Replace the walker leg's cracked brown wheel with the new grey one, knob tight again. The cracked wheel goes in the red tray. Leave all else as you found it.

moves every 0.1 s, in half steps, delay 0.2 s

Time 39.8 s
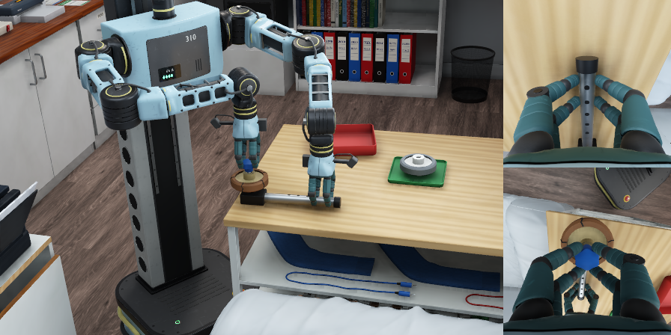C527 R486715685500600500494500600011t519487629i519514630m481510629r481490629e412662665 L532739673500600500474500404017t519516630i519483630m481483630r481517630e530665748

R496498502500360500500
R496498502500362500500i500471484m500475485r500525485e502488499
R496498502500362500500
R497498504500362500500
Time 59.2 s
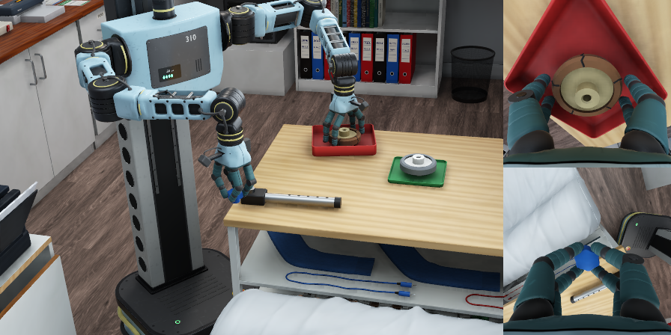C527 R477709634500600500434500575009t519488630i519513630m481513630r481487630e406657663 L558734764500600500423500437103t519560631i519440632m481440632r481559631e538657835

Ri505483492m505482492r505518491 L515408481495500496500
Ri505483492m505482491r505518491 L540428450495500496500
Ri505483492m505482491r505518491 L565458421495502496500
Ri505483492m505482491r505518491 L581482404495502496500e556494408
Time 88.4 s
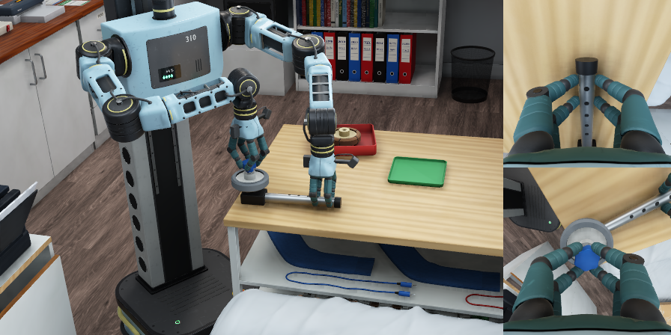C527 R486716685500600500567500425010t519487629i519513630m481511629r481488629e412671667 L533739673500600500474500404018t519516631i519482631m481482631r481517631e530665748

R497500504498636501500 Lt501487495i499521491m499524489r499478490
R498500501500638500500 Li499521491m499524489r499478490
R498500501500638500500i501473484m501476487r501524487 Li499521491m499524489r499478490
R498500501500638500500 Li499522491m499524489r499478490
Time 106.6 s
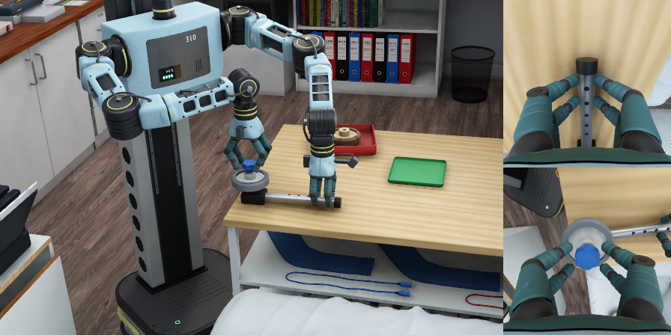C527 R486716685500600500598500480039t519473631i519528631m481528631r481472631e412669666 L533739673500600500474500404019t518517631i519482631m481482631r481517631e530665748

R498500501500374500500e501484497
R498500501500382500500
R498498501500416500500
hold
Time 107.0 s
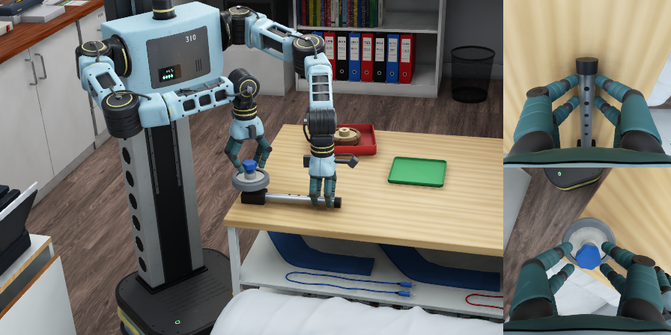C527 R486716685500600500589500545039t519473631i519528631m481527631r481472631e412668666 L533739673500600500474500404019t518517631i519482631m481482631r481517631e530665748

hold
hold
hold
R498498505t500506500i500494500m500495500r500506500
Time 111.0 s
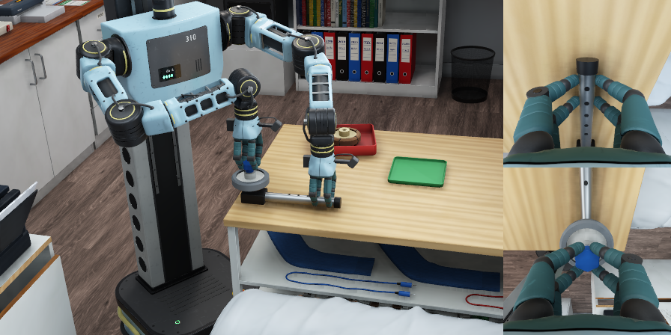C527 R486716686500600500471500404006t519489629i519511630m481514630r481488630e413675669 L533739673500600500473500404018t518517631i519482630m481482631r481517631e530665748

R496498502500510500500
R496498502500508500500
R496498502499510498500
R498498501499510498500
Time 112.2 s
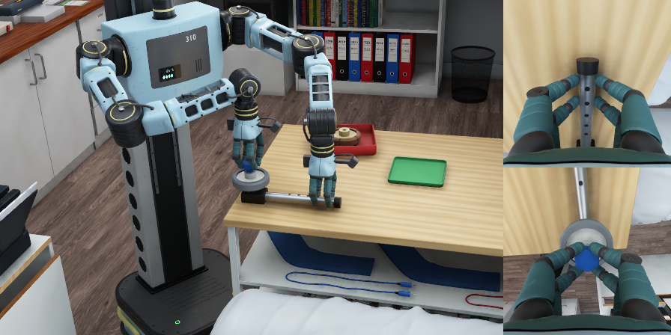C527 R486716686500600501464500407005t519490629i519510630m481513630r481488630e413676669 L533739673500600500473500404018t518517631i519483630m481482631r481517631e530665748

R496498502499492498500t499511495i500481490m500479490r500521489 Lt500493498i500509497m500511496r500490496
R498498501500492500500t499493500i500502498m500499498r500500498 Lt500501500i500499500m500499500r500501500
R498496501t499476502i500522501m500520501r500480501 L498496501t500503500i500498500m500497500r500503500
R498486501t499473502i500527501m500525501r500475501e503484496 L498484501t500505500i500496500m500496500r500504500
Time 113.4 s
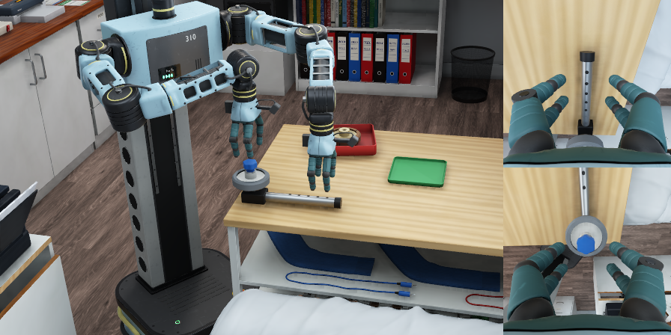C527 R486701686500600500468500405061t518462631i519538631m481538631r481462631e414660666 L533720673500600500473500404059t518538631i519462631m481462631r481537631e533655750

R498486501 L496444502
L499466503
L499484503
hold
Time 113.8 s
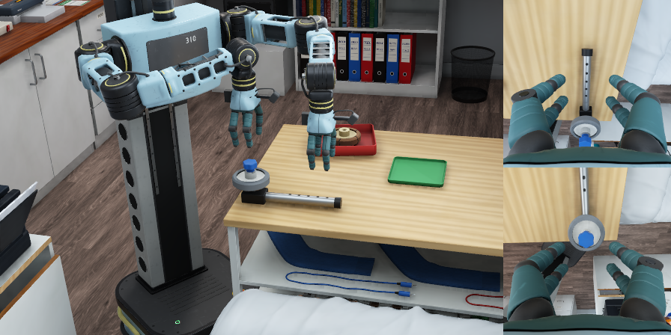C527 R486696686500600500468500405060t518462631i519538631m481538631r481462631e414656666 L533708673500600500473500404060t518538631i519462631m481462631r481538631e533651750

hold
hold
hold
hold
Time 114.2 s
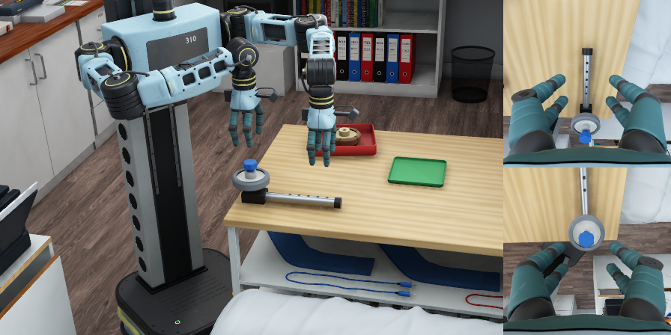C527 R486696686500600500468500405060t518462631i519538631m481538631r481462631e414656666 L533706673500600500473500404060t518538631i519462631m481462631r481538631e533651750

hold
hold
hold
hold
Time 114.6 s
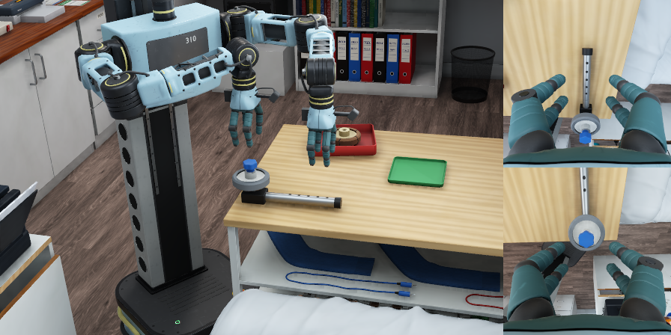C527 R486696686500600500468500405060t518462631i519538631m481538631r481462631e414656666 L533707673500600500473500404060t518538631i519462631m481462631r481538631e533651750

hold
hold
hold
hold
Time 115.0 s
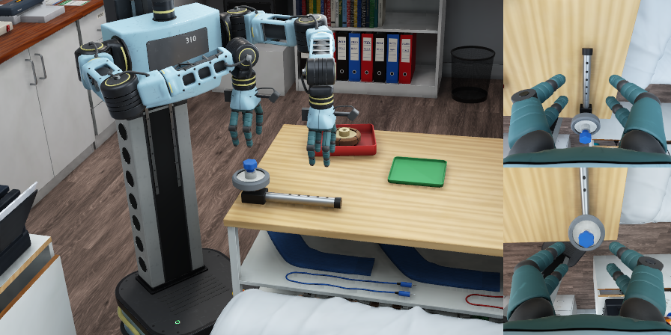C527 R486696686500600500468500405060t518462631i519538631m481538631r481462631e414656666 L533707673500600500473500404060t518538631i519462631m481462631r481538631e533651750

done
